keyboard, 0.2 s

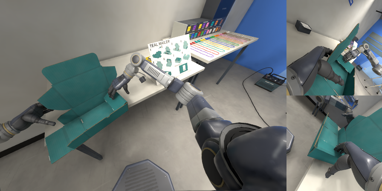R -141 443 402, -13 99 4, -85 -9 -51, 87, tips 15 -4 125, 21 97 125, 4 100 125, -12 99 121, -28 100 104. L -396 375 238, 95 23 20, 18 12 -98, 96, tips 15 12 123, 21 -106 124, 4 -106 125, -13 -107 121, -28 -103 103. Base. Camera 1295, 0 74 67, 100 0 0

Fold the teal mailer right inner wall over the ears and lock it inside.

R> a1 f6 w2 k2 q4 x2 thumb 0 -2 0 index 0 3 0 middle 0 2 0 ring 0 -2 0 little 0 -2 1 L> x1
